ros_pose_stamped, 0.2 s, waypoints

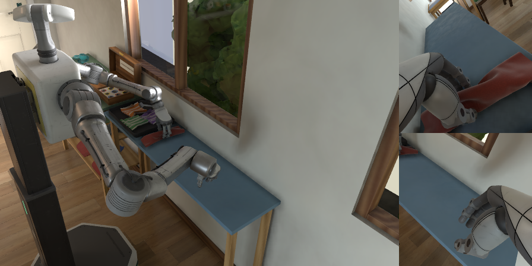R 437 -455 142, -8 25 -97, 95 31 0, 30, tips 15 27 134, 26 74 136, 7 74 135, -11 43 71. L 587 79 24, 0 0 -100, 0 100 0, 30, tips 14 -23 134, 26 -68 135, 7 -69 136, -11 -46 60. Base. Camera -286 -1313 1137, 52 64 -56, 79 -62 3
right_pose: {position: {x: 0.4368, y: -0.4546, z: 0.1419}, orientation: {x: -0.582, y: -0.803, z: -0.078, w: 0.107}}
right_gripper: {position: 0.0302}
right_thumb: {thumb_x: 0.0147, thumb_y: 0.0274, thumb_z: 0.1344}
right_index: {index_x: 0.0260, index_y: 0.0739, index_z: 0.1358}
right_middle: {middle_x: 0.0071, middle_y: 0.0738, middle_z: 0.1352}
right_ring: {ring_x: -0.0106, ring_y: 0.0431, ring_z: 0.0711}
left_pose: {position: {x: 0.5865, y: 0.0791, z: 0.0236}, orientation: {x: -0.001, y: 1.000, z: 0.001, w: 0.002}}
left_gripper: {position: 0.0297}
left_thumb: {thumb_x: 0.0140, thumb_y: -0.0227, thumb_z: 0.1339}
left_index: {index_x: 0.0259, index_y: -0.0680, index_z: 0.1354}
left_middle: {middle_x: 0.0067, middle_y: -0.0693, middle_z: 0.1358}
left_ring: {ring_x: -0.0108, ring_y: -0.0462, ring_z: 0.0601}
base: {forward: 0.0000, left: 0.0000, turn_left: 0.000}

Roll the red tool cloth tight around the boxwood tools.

right_gripper: {position: 0.0301}
right_thumb: {thumb_x: 0.0152, thumb_y: 0.0275, thumb_z: 0.1344}
right_middle: {middle_x: 0.0064, middle_y: 0.0744, middle_z: 0.1359}
right_ring: {ring_x: -0.0106, ring_y: 0.0431, ring_z: 0.0712}
left_pose: {position: {x: 0.5865, y: 0.0792, z: 0.0320}, orientation: {x: -0.001, y: 1.000, z: 0.001, w: 0.002}}
left_gripper: {position: 0.0154}
left_thumb: {thumb_x: 0.0151, thumb_y: -0.0322, thumb_z: 0.1329}
left_index: {index_x: 0.0249, index_y: -0.0639, index_z: 0.1344}
left_middle: {middle_x: 0.0067, middle_y: -0.0643, middle_z: 0.1337}
left_ring: {ring_x: -0.0108, ring_y: -0.0457, ring_z: 0.0617}
